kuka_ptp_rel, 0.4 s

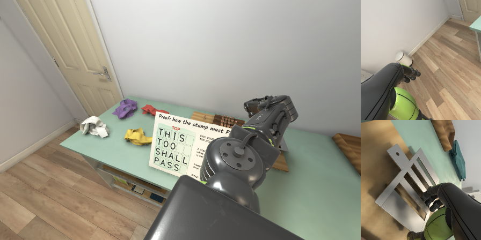R joints 92 110 -137 45 92 -85 99, -110 -734 42, -3 37 -93, -98 -17 -3, 62, tips 15 10 124, 21 86 125, 4 88 125, -13 81 121, -28 82 109. L joints 90 52 -56 100 69 -97 40, 524 267 374, 0 0 -100, -100 0 0, 96, tips 15 12 123, 21 -106 124, 4 -106 125, -13 -107 122, -28 -104 102. Torso joints 455. Base. Head -60 40. Camera 62 -76 614, 38 -66 -65, -87 -50 0

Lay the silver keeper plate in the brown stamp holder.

R: PTP_REL {A1 -3.98, A2 0.97, A3 5.24, A4 2.08, A5 -0.86, A6 -1.30, A7 0.44}
R: GRIP(47.3)
R: SET_thumb({thumb_x -1.0, thumb_y 0.1, thumb_z -0.8})
